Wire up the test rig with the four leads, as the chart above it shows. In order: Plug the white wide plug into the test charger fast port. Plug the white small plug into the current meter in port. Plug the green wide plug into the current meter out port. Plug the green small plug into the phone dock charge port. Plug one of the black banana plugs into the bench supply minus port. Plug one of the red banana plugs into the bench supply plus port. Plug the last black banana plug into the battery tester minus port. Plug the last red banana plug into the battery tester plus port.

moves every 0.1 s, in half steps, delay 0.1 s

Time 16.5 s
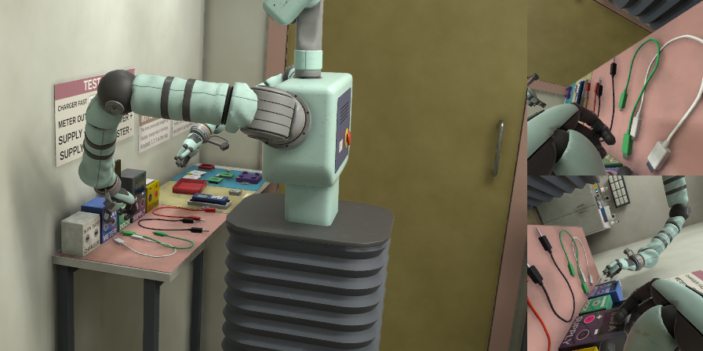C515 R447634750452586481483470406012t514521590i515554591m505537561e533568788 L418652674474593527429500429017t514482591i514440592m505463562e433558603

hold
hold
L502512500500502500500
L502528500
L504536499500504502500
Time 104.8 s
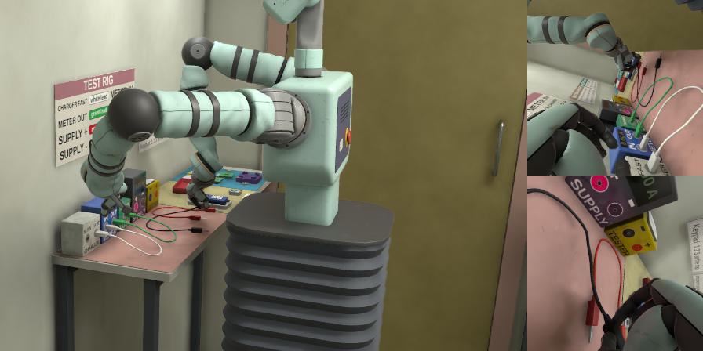C515 R467657726530591530430500572003t515527591i516548592m505537553e463546714 L419634641467586540469530410008t515475591i515446592m506464562e449559550

R489498499500464500500t501509496i501493497e500506523
R489498499500464500500e501510535
R489496499500464500500e502512541
R490496501500464502500e504512547
R490498501500466502500e505512550
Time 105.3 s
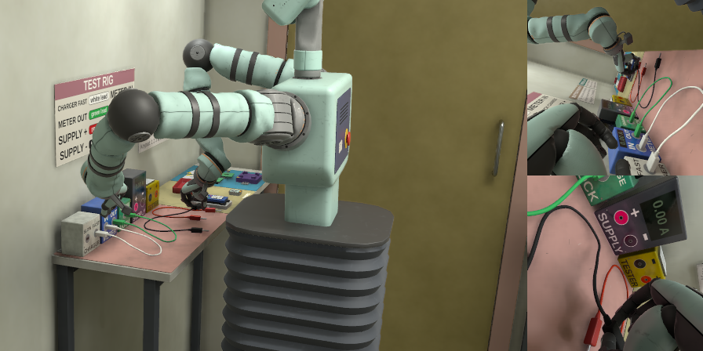C515 R462657726519590539410500544003t515527591i515548592m505537553e464549723 L419634641467586540469530410008t515475591i515446592m506464562e450559550

R490498501500466500500e509516549
R490498501500464500500e510510555
R488496501498464500500e516514556
R490498501498464500500t501510495i501492496e517510558
R490494501500464502500t501512494i502490495e518506553
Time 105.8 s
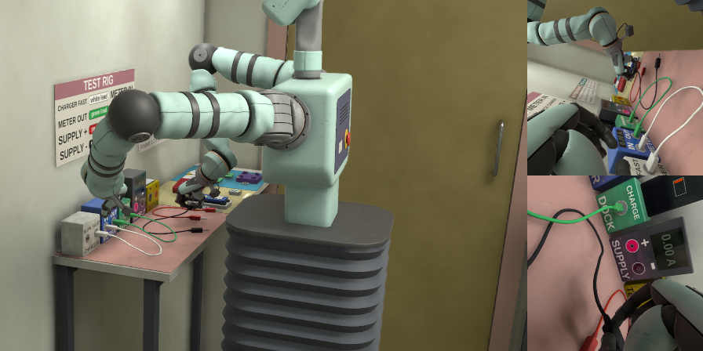C515 R458656726505590543401500511003t515527591i515548592m505537553e467551738 L419634641467585540469530410008t515475591i515446592m506464562e450559550

R492500502500464502500t502513492i503489493e519512551
R488494501500464502500t501509495i501492496e523504550
R488498501500464500500e525504549
R490498502498464500500t501510495i502492496e526502545
R490498502498464500500t501512494i502490495e524498539
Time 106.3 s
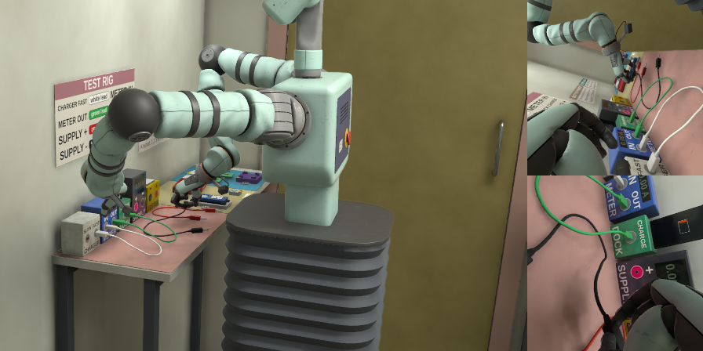C515 R454657726490590542403500477003t515527591i515548592m505537553e473553751 L419634641467586540469530410008t515475591i515446592m506464562e449560550

R488498501500466500500t501511494i502491495e527500541
R488496501500466500500t501509496i501492496e528500538
R488496501498464500500e527496532
R490498501498464500500e526498530
R490496501498464500500e526494528
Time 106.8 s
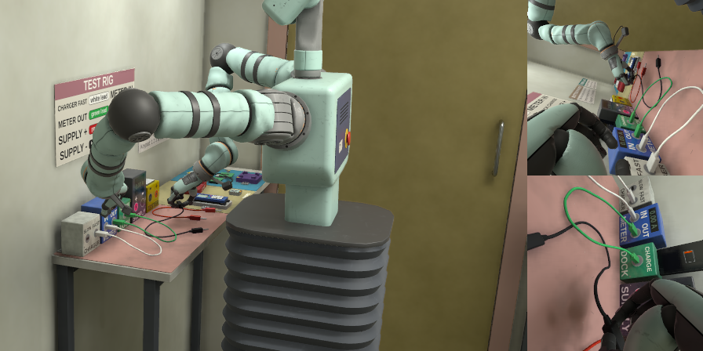C515 R450657726477590536416500446003t515527591i515548592m505537553e480552760 L419634641467586540469530410008t515475591i515446592m506464562e449559550

R488496501498464500500t501509495e524496529
R488496501500464502500e526500530
R488496501500466502500e526504530
R490496502500472500500e525506527
R494498501500478500500e522508521 Le499502502
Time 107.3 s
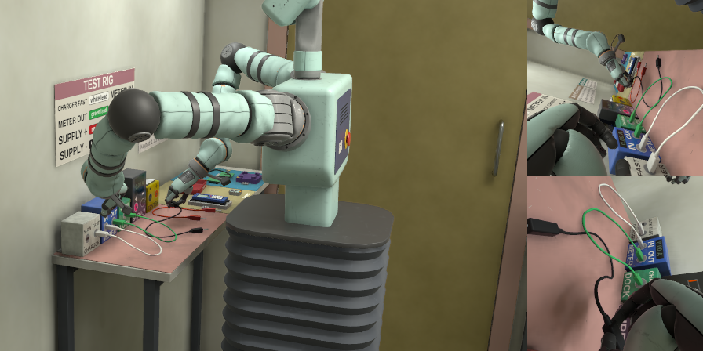C515 R446656726466590527437500423003t515527591i515548592m505537553e488552768 L419634641467586540469530410008t515475591i515446592m506464562e449560550

R496498501498484500500
R498496500498490500500
hold
hold
hold
hold
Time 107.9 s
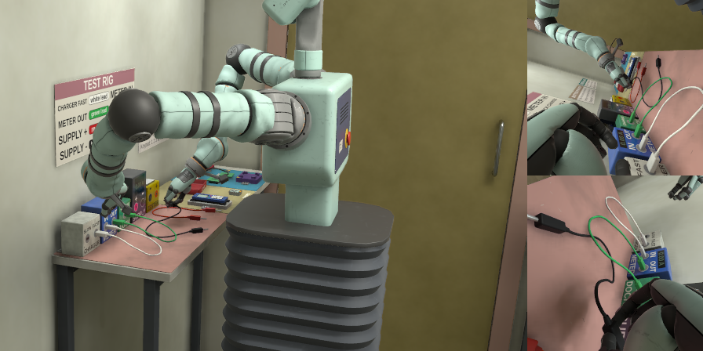C515 R445656726464590524443499418003t515527591i515548592m505537553e490553770 L419634641467586540469530410008t515475591i515446592m506464562e450560550

R500498500500496500500e505506505
R498496500500490500500e513510511
R496496499500484500500e519512516
R494496501500478500500
R490496501499470502500
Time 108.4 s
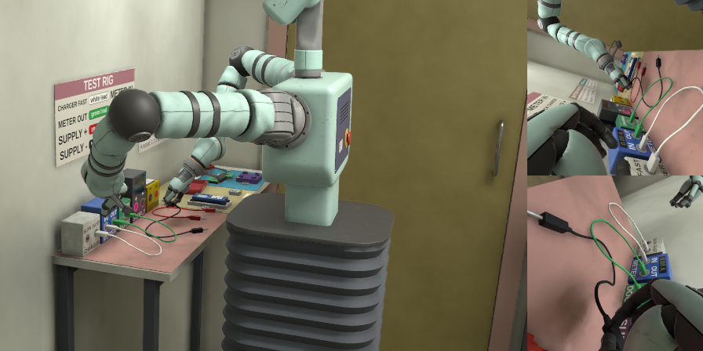C515 R444656726461590520453499412003t515527591i515548592m505537553e493555773 L419634641467586540469530410008t515475591i515446592m506464562e450560550

R488498501499468502500
R484500504500470500500t501510495i502492495
R479502505500476500500t501512494i502490494
R475504508500486500500t501513493i502488493
R475506508t501515492i502487492
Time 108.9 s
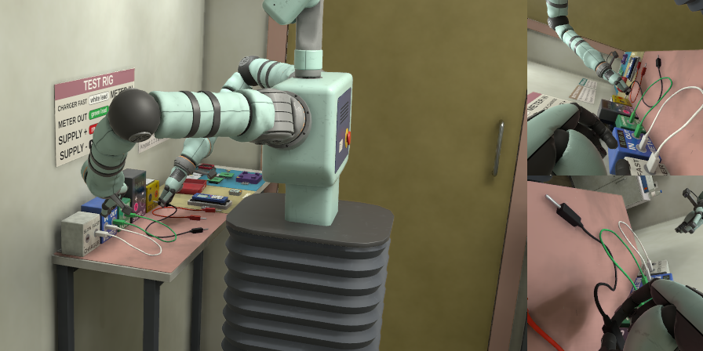C515 R438657727458590510476499403003t515527591i516548592m505537553e500564778 L419634641467586539469530410008t515475591i515446592m506464562e450560550

R484504502t502516491i503486491
R496500499
Rt503511495i501491495
Rt502509496i501492496
hold
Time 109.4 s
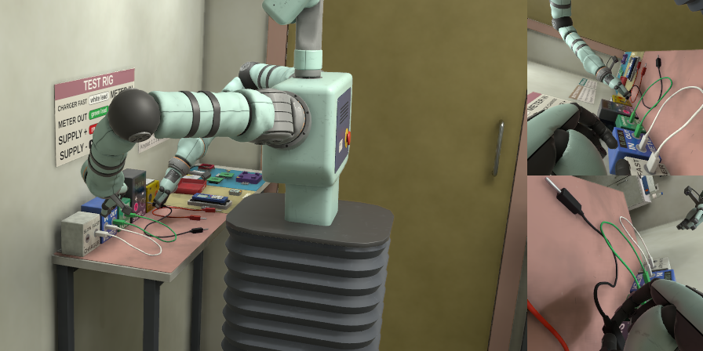C515 R436658728458590509476499403002t514528591i517548592m505537553e500567778 L419634641467586540469530410008t515475591i515446592m506464562e450560550

hold
hold
R500496500498500500500
R498496500496500499500
R496496499493500498500
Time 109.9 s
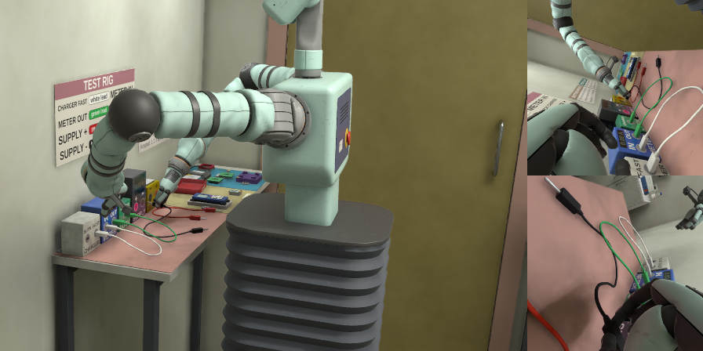C515 R435658728458590508476497403003t514527591i515548592m505537553e501568778 L419634641467586540469530410008t515475591i515446592m506464562e450560550

R494496501493500498500
R495496503493500498500
R496496501493500498500
R498496500494500500500
R500498500
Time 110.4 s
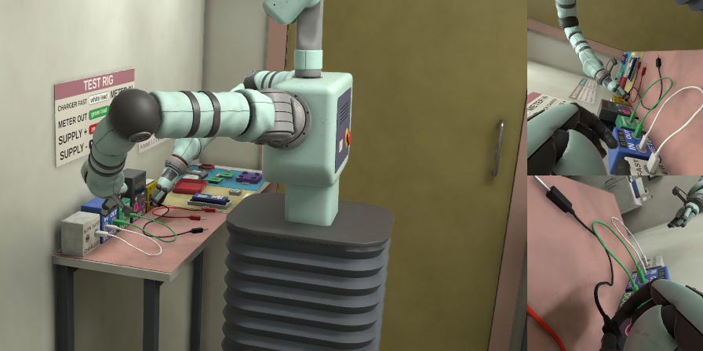C515 R434658728460592502476492403003t514527591i515548592m505537553e504574780 L419634641467586540469530410008t515475591i515446592m506464562e450560550

R498498500498502500500
R496496501
R496496501500500500500
R496496501
hold
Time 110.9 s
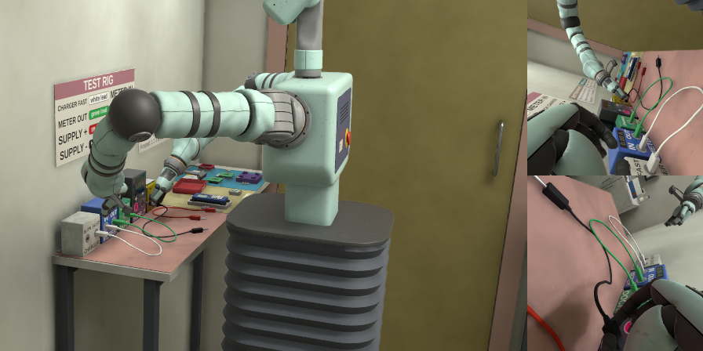C515 R432658729460592502475491404003t515527591i515548592m505537553e504575779 L419634641467586540469530410008t515475591i515446592m506464562e450560550

R498496499
R496498499
R494498501t501510495i502491495
R492498502t500512494i502490494
R492496502t500513493i502488493
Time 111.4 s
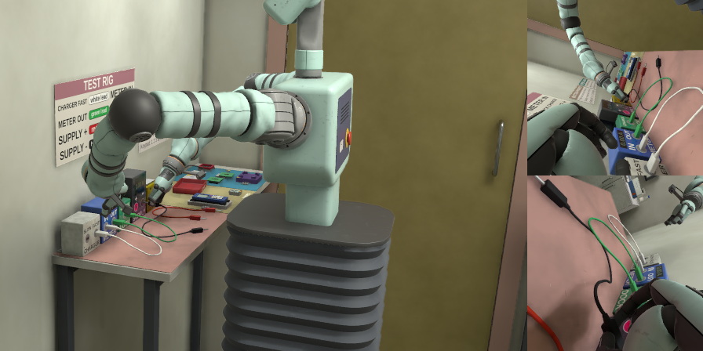C515 R432658729460592501475491404003t516527591i515548592m505537553e503575779 L419634641467586540469530410008t515475591i515446592m506464562e449560550

R491496504t500515492i503487492
R487498505t500516491i503486491
R488500503
R490496502t501513493i502488493
Rt502515492i503487491
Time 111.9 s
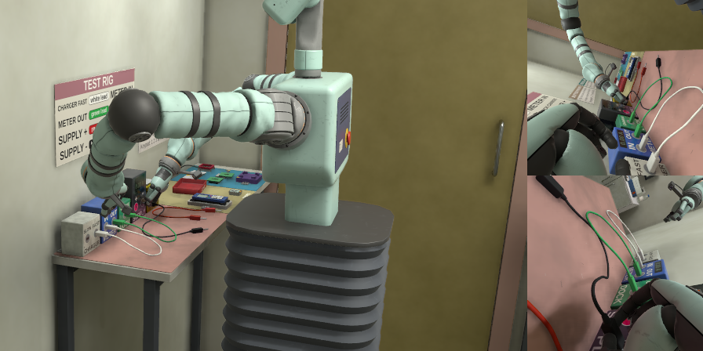C515 R429658729460592501475491404002t514527591i515548592m505537553e502576778 L419634641467586540469530410008t515475591i515446592m506464562e449560550

Rt502516491i503485490
Rt502518490i503484489
hold
Rt501514493i502487492
R502496500t501505498i501495498
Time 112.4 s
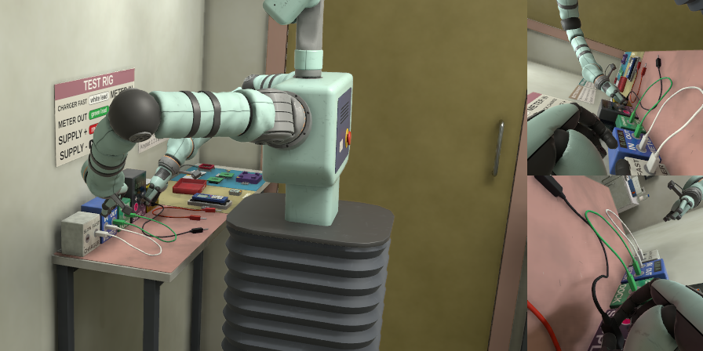C515 R429658729460592502475491404002t515527591i516548592m505537553e502576778 L419634641467586540469530410008t515475591i515446592m506464562e449560550

R506496499t500499500i500501500
Rt500498500
R506498499t500498500i499502500
R508498498502500500500t500497500i499503500
R512496497504500501500
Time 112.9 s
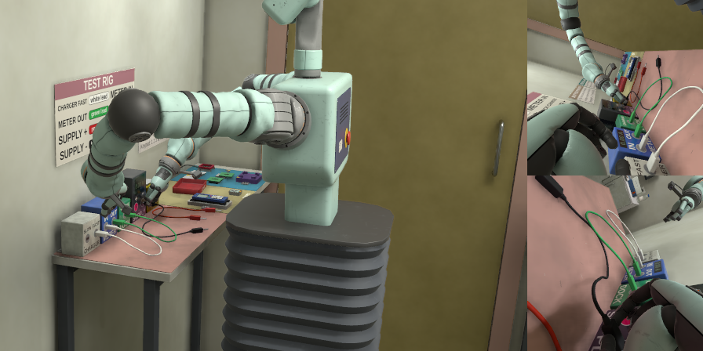C515 R430658729460592502475491403006t514525591i515550593m505537553e502575779 L419634641467586540469530410008t515475591i515446592m506464562e450560550

R513498495509500502500
R517498494511502501500t500501499i500502499m500499504
R515498494511502501500m500499506
R514498497508500500500t500502499m500498506
Rm500500505
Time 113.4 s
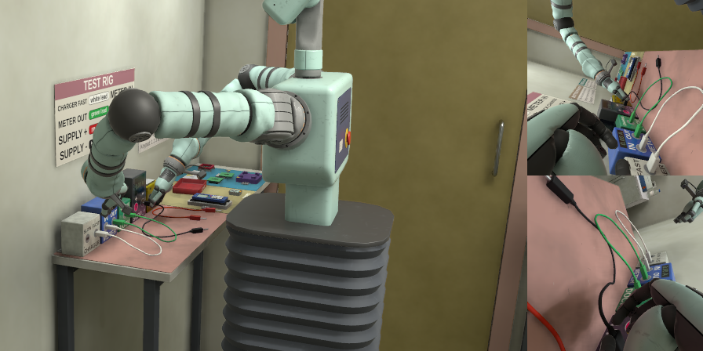C515 R433658728459591510475499403007t514525590i515553592m505536558e498567777 L419634641467586540469530410008t515475591i515446592m506464562e450560550

R504496499502500500500t500501500m500500504
Rm500501503
hold
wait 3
R501496498
hold
